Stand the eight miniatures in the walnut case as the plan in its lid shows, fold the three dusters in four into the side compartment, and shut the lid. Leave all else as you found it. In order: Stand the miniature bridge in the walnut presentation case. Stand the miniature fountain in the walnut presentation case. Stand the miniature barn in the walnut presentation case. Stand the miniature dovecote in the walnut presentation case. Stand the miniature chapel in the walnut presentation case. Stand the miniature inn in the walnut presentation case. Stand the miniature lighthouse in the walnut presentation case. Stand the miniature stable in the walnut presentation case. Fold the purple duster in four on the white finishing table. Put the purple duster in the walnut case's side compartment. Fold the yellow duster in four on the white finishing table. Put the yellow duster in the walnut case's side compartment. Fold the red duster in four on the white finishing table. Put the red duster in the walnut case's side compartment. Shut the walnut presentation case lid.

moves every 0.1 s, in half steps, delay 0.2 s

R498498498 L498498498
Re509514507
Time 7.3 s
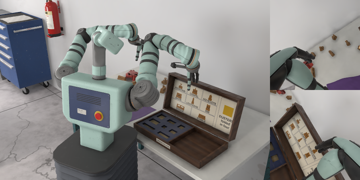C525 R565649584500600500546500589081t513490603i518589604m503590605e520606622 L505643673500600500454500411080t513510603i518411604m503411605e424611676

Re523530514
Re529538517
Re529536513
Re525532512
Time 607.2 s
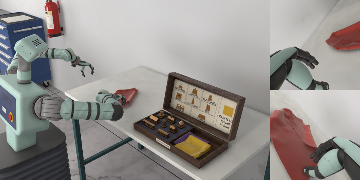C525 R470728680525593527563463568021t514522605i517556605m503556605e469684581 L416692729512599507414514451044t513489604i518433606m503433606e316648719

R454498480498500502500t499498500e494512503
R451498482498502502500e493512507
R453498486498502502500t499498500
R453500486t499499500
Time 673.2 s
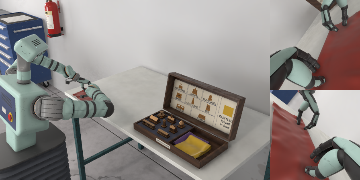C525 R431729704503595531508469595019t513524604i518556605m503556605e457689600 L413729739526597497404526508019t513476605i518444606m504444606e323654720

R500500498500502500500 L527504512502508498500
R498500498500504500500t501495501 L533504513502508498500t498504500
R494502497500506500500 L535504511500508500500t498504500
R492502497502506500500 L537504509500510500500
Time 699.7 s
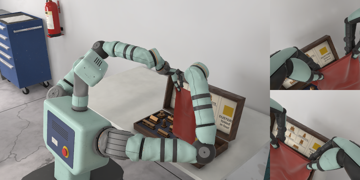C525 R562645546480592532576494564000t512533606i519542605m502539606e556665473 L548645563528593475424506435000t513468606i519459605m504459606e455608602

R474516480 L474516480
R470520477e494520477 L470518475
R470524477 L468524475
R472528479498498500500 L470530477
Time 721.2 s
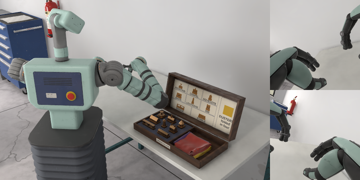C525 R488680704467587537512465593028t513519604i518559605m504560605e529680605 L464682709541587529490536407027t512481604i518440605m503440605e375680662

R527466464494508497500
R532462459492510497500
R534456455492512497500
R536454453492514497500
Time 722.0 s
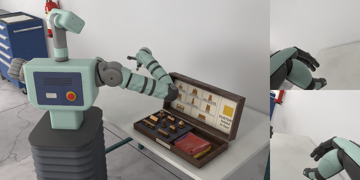C525 R504664686476592532527474593028t513519604i518559605m504560605e540662591 L464682709541587529490536407027t512481604i518440605m503440605e375680662

R548462452490514497500
R552464452490514499500
R556468455490514499500
R558474457488514499500
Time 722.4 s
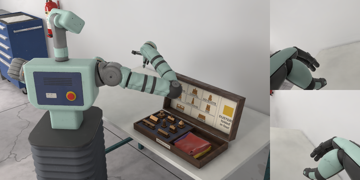C525 R515656675480594528537480591028t513519604i518559605m504560605e542654582 L464682709541587529490536407027t512481604i518440605m503440605e374680662

R562478457488514501500e496492474
R564480458488516501500e496498474
R564484458488514501500
R566484460490514503500
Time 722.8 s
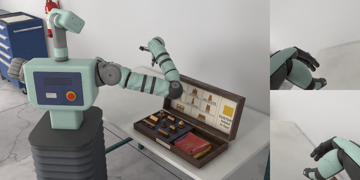C525 R529652666482596522546488588028t513519604i518559605m504560605e542652575 L464682709541587529490536407027t512481604i518440605m503440605e374680662

R566484460490514503500
R566486458488514501500
R568488460488514501500
R568490462488514503500
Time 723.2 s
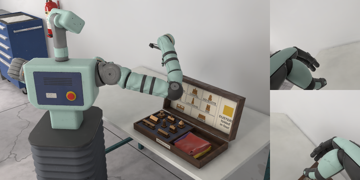C525 R544649657482597516555496583028t513519604i518559605m504560605e541650570 L464682709541587529490536407027t512481604i518440605m503440605e374680662

R570494462490514503500e500490496
R569498464490512505500e500498498
R571502466490512505500
R573506468490512505500
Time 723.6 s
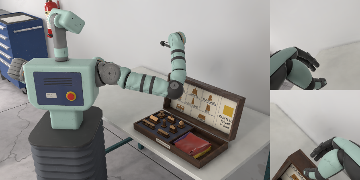C525 R559648649480597510563505578028t513519604i518559605m504560605e541647568 L464682709541587529490536407027t512481604i518440605m503440605e374680662

R573510470489510507500
R571514472491508507500
R569516474491508505500
R566514476491508505500
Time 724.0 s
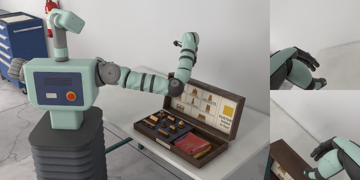C525 R575651643474596505567514573028t513519604i518559605m504560605e542645569 L464682709541587529490536407027t512481604i518440605m503440605e374680662

R560512479491508505500e508490527
R554514481491508505500
R550512480494506503500
R544510482496506504500
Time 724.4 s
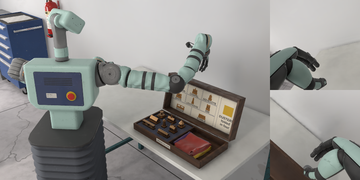C525 R588654639469595500570522568028t513519604i518559605m504560605e543642574 L464682709541587529490536407027t512481604i518440605m503440605e374680662

R538508483496506504500
R533506485496504502500
R527504488496504502500
R521504492
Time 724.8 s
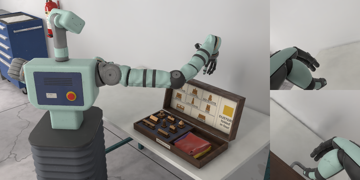C525 R597656636466594498571527565028t513519604i518559605m504560605e544638578 L464682709541587529490536407027t512481604i518440605m503440605e374680662

R515502493498502500500
R509498493498502500500
R503498494
hold
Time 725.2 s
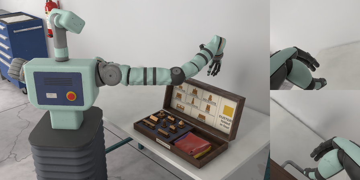C525 R602657635465593497572529563028t513519604i518559605m504560605e545636582 L464682709541587529490536407027t512481604i518440605m503440605e374680662

hold
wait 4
R494496497
hold
hold
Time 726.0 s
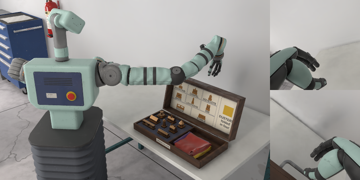C525 R602658635465594497572529562028t513519604i518559605m504560605e545636581 L464682709541587529490536407027t512481604i518440605m503440605e374680662

hold
R498498498500500502500
R498504498498500502500t500501500
R498510498496500504500t500501500m500499500
R500514498495500506500i500501500m499500500
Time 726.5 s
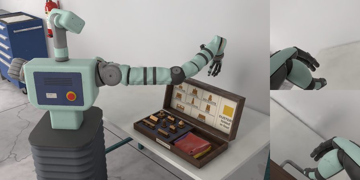C525 R602658635464593496572530562028t513519604i518559605m504560605e545636582 L464682709541587529490536407027t512481604i518440605m503440605e374680662

R502518496493500507500t500504500i500498500m500499500
R502522496493500507500t500501500i500499500m500499500
R502526496491500509500t500504500i500497500m500498500
R500528496491502509500t500499500i500499500
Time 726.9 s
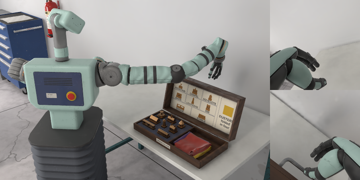C525 R603663634459591492570537561024t513522604i518558605m504559605e545635586 L464682709541587529490536407027t512481604i518440605m503440605e374680662

R498528496491500509500
R495528493493500507500
R490524495493500505500
R487522493495500506500
